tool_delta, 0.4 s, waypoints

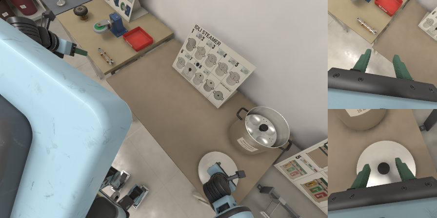R 293 769 45, 48 81 33, 58 -2 -81, 62. L -354 502 506, 23 82 52, 92 0 -40, 55. Base. Camera 852, 2 91 42, 100 -2 0

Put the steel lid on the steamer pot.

R491501503500500500500 L500500500 B500500500
